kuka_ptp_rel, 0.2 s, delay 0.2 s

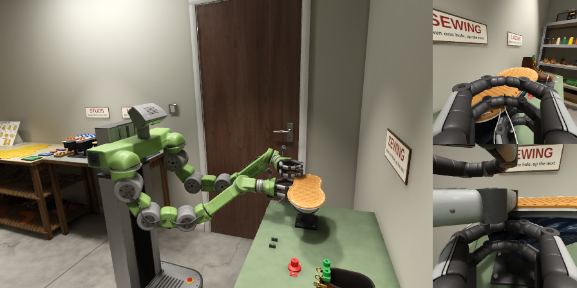R joints -32 24 41 58 -30 -49 137, 765 100 946, 100 9 0, 9 -100 0, 0, tips 18 -6 131, 18 7 131, -18 6 131, -18 -6 131. L joints 10 37 42 51 95 -81 65, 762 96 1025, 62 -79 0, -79 -62 0, 0, tips 18 6 132, 18 -5 132, -18 -6 131, -18 6 131. Torso joints 411. Base. Camera 890 -1037 1444, -40 89 -24, 92 40 -5

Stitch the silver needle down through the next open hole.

R: PTP_REL {A1 -0.06, A2 -0.24, A3 0.12, A4 0.22, A5 0.04, A6 -0.13, A7 -0.02}
